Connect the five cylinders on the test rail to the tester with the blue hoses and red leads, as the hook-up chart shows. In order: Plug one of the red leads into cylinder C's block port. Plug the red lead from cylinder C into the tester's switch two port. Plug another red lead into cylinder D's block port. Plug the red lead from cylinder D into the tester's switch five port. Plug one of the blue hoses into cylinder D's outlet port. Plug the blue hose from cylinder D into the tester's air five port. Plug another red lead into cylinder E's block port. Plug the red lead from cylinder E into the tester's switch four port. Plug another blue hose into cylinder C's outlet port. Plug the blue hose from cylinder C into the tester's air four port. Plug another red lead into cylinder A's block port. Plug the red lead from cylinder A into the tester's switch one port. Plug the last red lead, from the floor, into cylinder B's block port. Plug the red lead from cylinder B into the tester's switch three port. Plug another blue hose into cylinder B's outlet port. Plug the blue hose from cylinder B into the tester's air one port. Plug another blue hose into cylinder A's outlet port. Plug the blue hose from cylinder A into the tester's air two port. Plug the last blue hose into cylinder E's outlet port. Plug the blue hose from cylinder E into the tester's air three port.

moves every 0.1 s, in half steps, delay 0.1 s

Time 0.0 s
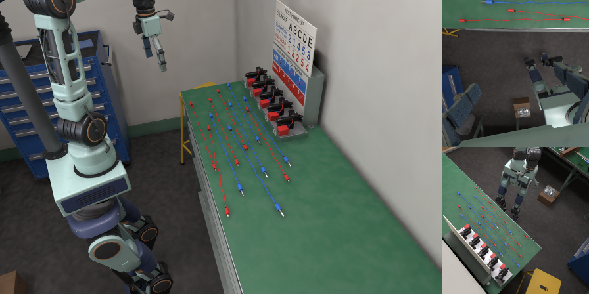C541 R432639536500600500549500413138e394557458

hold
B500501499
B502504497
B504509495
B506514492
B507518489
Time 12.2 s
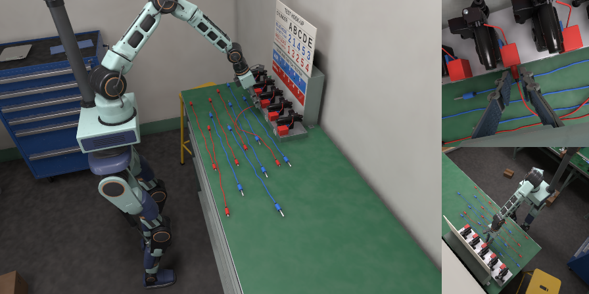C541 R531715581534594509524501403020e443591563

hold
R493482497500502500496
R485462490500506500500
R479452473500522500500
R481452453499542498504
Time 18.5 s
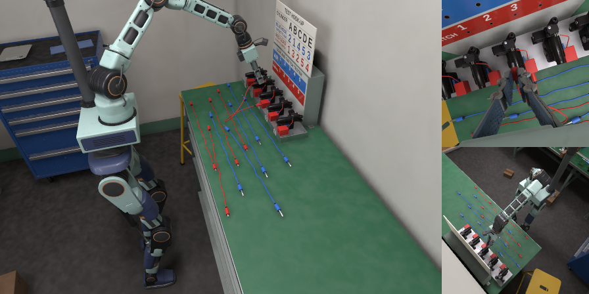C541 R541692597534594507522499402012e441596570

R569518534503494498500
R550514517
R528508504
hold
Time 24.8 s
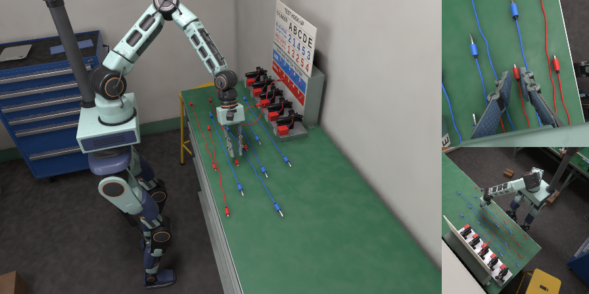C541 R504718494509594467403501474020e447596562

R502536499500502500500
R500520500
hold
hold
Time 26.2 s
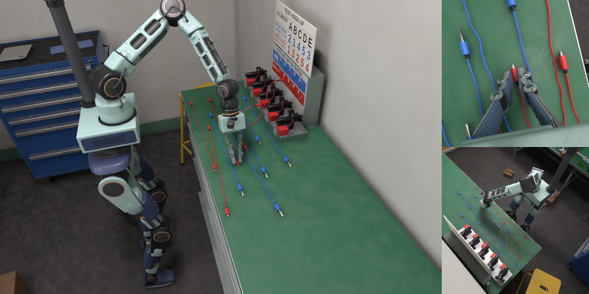C541 R505725494508594467403500477012e451600562

R510444529500478500500
R520448553500458500500e455454506
R527458568498448501500
R529466571500444500500
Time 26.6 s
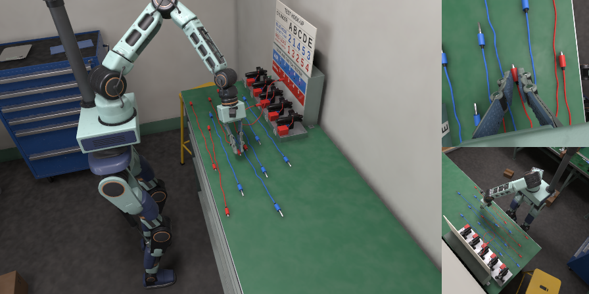C541 R507715500514594469408501460012e444592562

R530470570500444500500
R530470573502442499500
R530470573500442500500
R531468575500442500500
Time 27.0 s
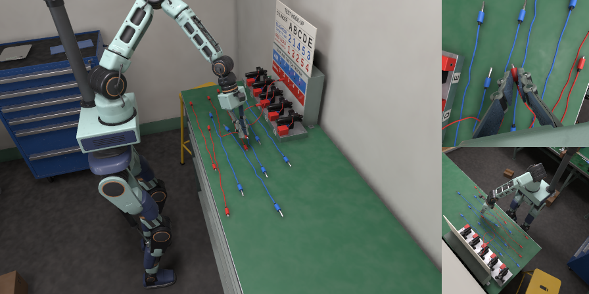C541 R514707518528594478437500422012e435581557

R529468576502442499500
R529470571502444499500
R530470573502444499500
R530474573501444502500
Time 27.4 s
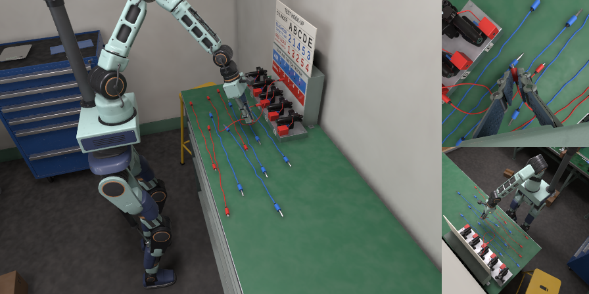C541 R521700534535593492477500403012e433575549

R532492574501444502500
R536520569502448499500
R535558551502464499500
R531586533502480499500
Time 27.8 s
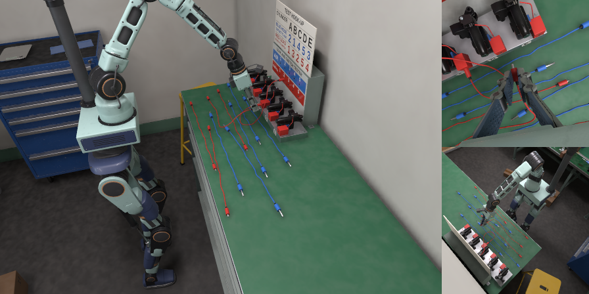C541 R529701550535594505517499401012e441578544

R525580518502490499500
R515556510
R507526503502498499500
hold
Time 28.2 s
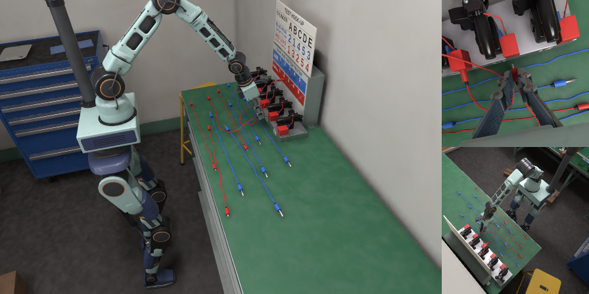C541 R534715553534594508524500403012e450586543

hold
hold
hold
R506502499500502500500
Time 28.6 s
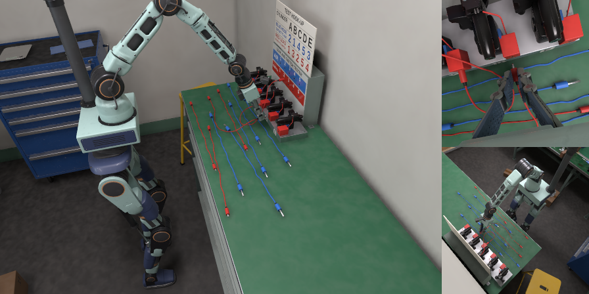C541 R534716553535593509524500403012e450586543

R514502496499504503500e504512514
R518500499e505514516
R515500502
R516500504
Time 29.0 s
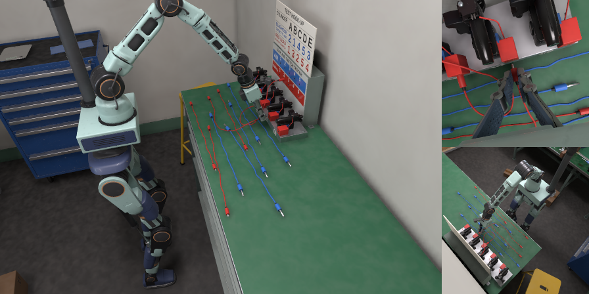C541 R536716553533594508522500403012e451588545

R518498503
R524496505
R526496505
R525496506
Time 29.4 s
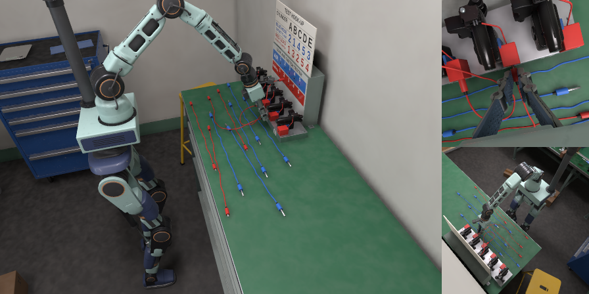C541 R538716554532594508523500403012e452590546

R524498505
hold
hold
R507498500
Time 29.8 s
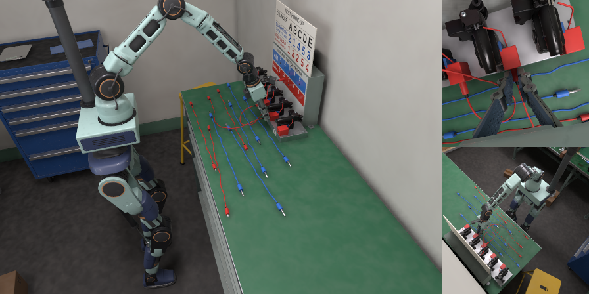C541 R540716554531595508523500403012e453591546

R497500499
R495500499
hold
R496500498500500500500
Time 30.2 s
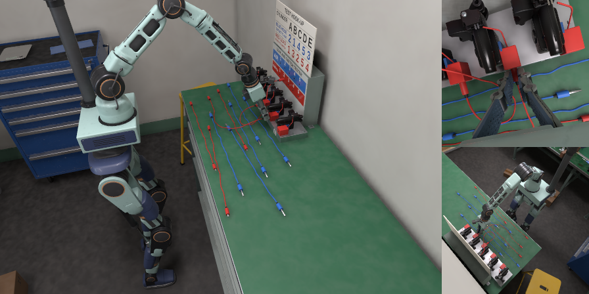C541 R539716554534594508523500403012e452590546

hold
hold
R496500498500500500510
R496500498500500500508
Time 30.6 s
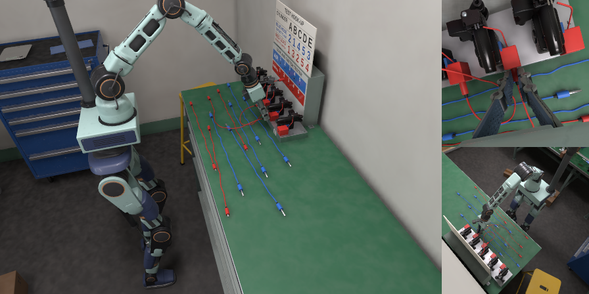C541 R539716554534594508523500403012e452590545

hold
hold
hold
hold
R490480499500500500496
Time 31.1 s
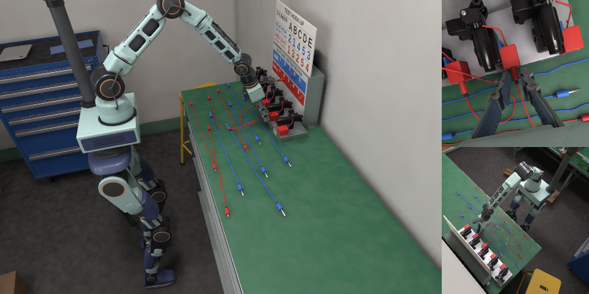C541 R539716554534594508523500403020e452589545

R478456499499498503500
R462426502499490503504
R445412509500478500500
R429424529500464500500
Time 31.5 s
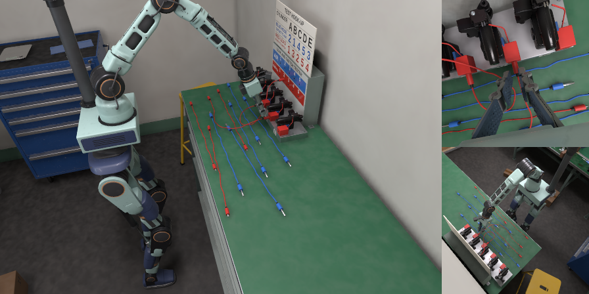C541 R534707554533594509526500403018e446583544

R421452551499452503500
R422486572499444503500
R424510580501442502500
R427522585501442502500
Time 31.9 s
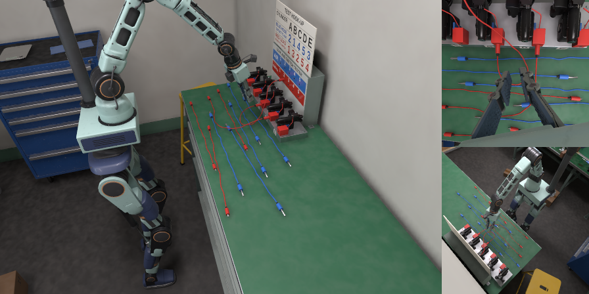C541 R516696566527594521561500421020e434571536

R429524584500442500500e505504504
R426526586501442502500
R427524585501442502500
R430524581501442502500
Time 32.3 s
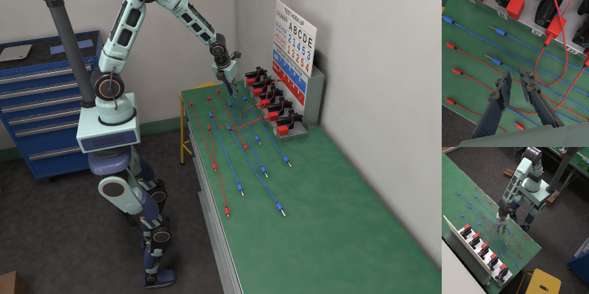C541 R500702585516594530589500454020e436572537

R431524583501444502500
R429524584501444502500
R428524582500444500500
R432526578502446499500
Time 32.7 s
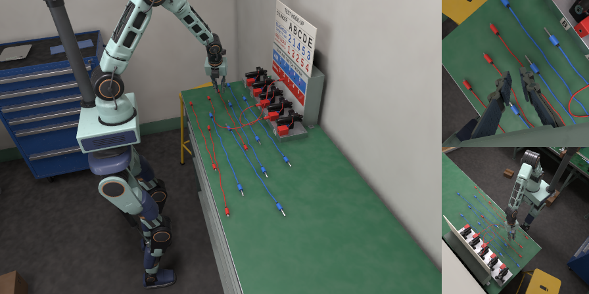C541 R485707604501594533600500496020e440577542

R438530572503452501500
R459534545501470502500
R482534520501486502500
R496520505
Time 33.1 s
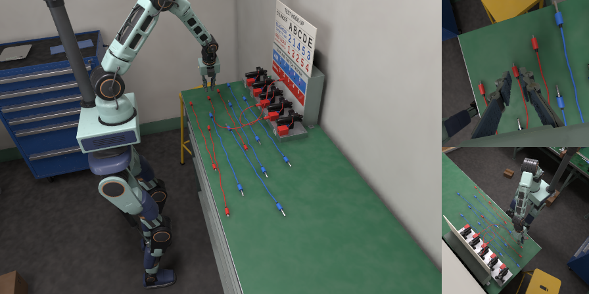C541 R474713616491594532597500525020e443582548

R500506500502500499500
hold
R500500500500500500500
hold
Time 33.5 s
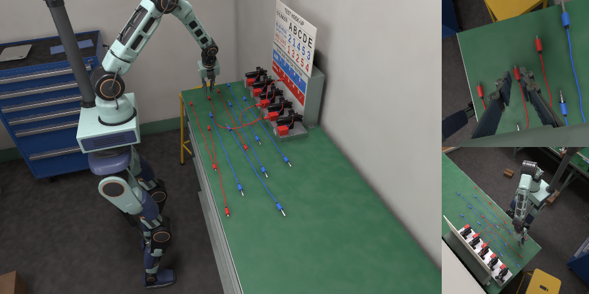C541 R473716617491594533596500527020e445584548

R500504500
R501524497500496500500
R500544496500494500500
R501548497
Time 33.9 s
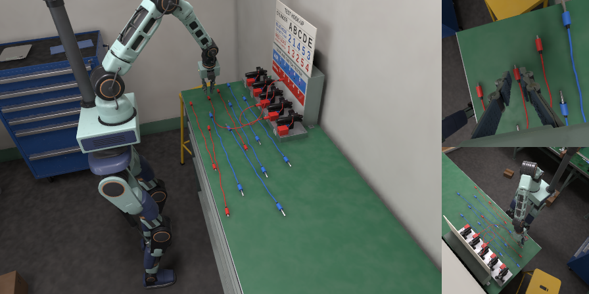C541 R473719616490594532596500529020e448587549

R502536499
R500520500
hold
R500502500500500500490
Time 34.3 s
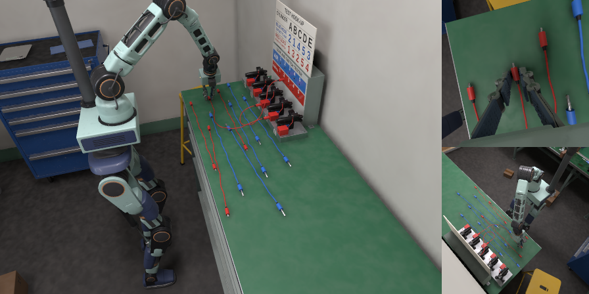C541 R474726616490594533596500529019e451590550

R500502500500500500481
hold
hold
hold
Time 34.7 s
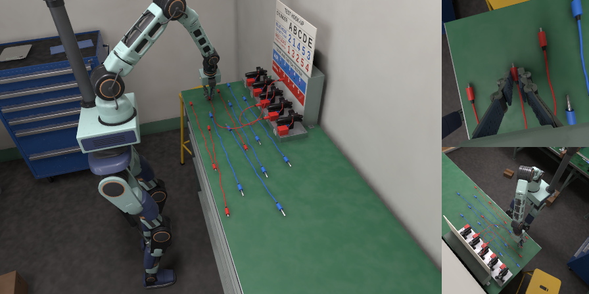C541 R474726616490594533596500529012e451590550

hold
hold
hold
R501480495
R507456484500502500500
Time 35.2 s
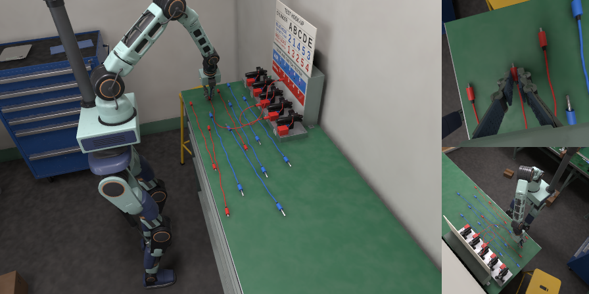C541 R473726616490594533596500529011e450589549

R528442465500518500500e470456473
R549442445500536500500
R563448434500548500500
R572456429498556501500
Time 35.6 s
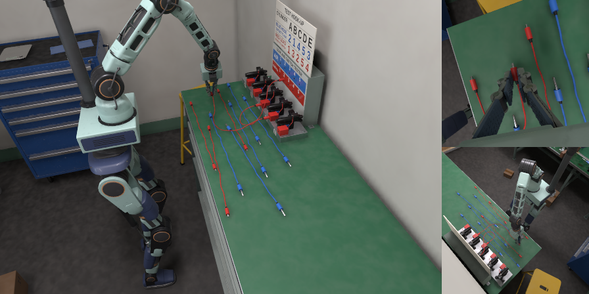C541 R481713607497594534599499511011e443579541

R573462431498556501500
R573462431498556501500
R572460429499556498500
R572460429499558498500
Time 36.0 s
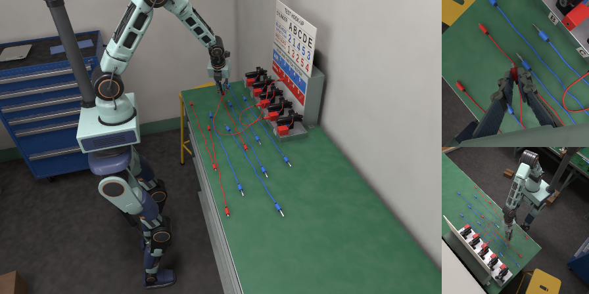C541 R497704591510594532595500468011e438574537

R570460430498558501500
R573460431498556501500
R577460431499556498500
R582458430499556498500
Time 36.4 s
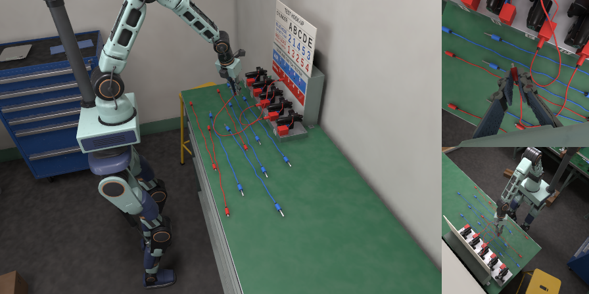C541 R512695576523594525573501432011e434571537

R594458439497554499500
R607462453497548499500
R615468471499538498500
R622470486499530498500
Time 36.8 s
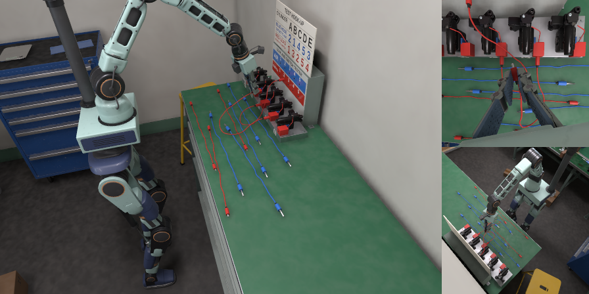C541 R534686563530594514542500409011e440577543

R622474495499522498500e564568529
R619486501501518497500
R594528505501512497500
R563566504501508497500
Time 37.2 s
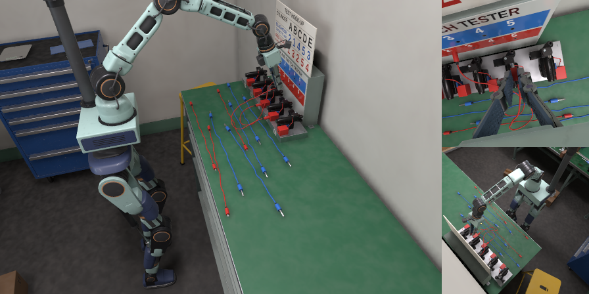C541 R556682562531595509528500404011e451589547

R534568506
R515550505
R504524502
hold
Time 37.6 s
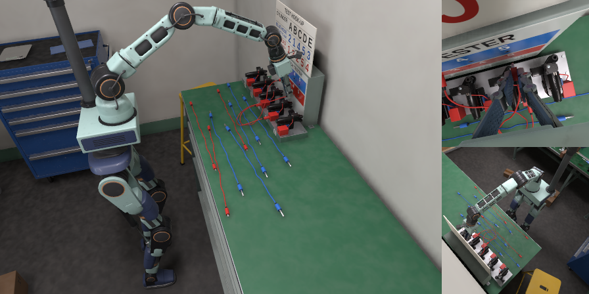C541 R566695563532594508524500403011e460602548

R500500500
hold
hold
R506500499
R512498497502500499500
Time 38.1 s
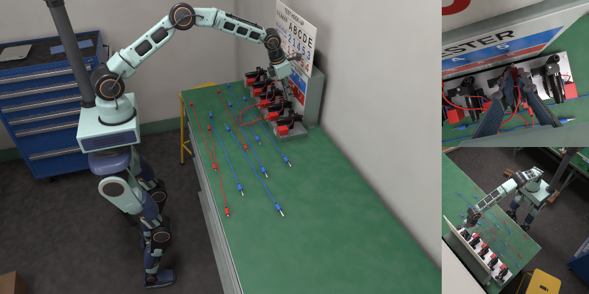C541 R566696563533594508525500403011e461602548

R516500500
R515500502
R516498504
R518498503
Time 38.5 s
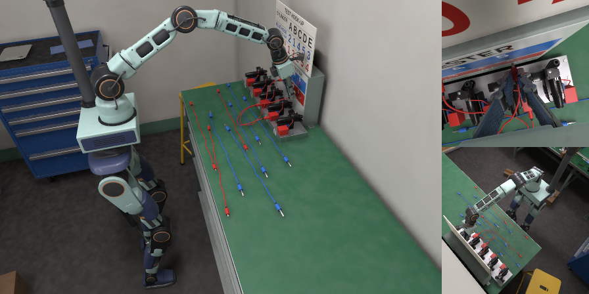C541 R569696563533594508525500403011e463605547

R521498504
R522496506
R522498506
R522498506
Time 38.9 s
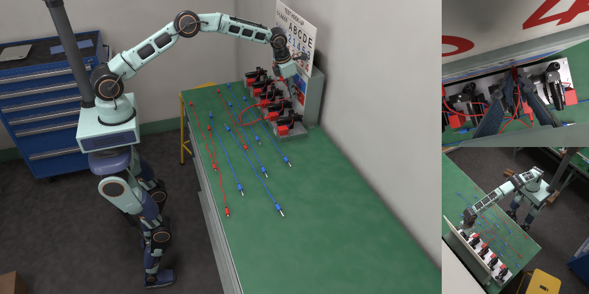C541 R570696563531595508525500403011e465609546

hold
R514496503
hold
hold
R505498501
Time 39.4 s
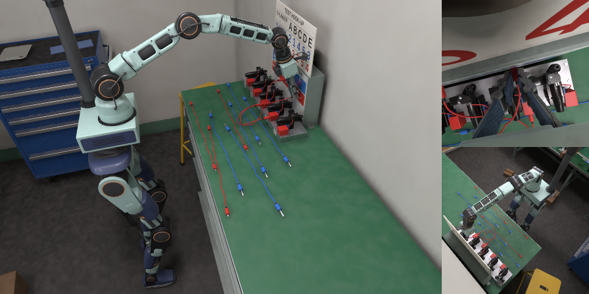C541 R571696563531595508525500403011e465610546

R497500499
R495500499
hold
hold
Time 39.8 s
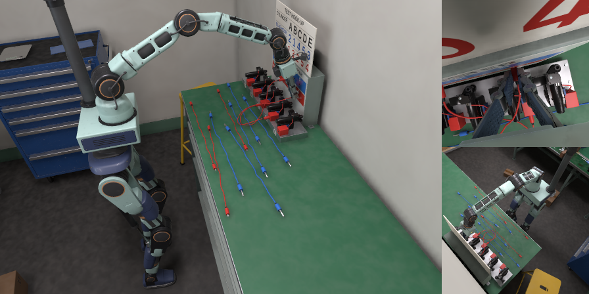C541 R571696563533594509525500403011e464607547

R500498500500500500500
hold
hold
hold
R497500499500500500510
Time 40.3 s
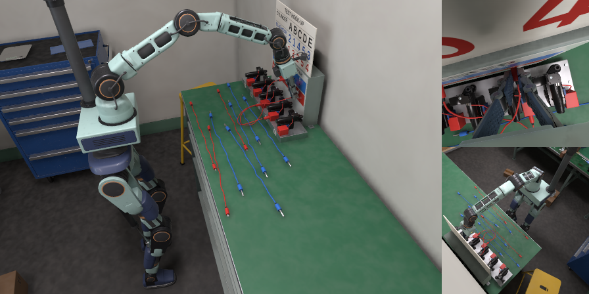C541 R571696563533594509525500403011e464607547

hold
hold
hold
R501500502
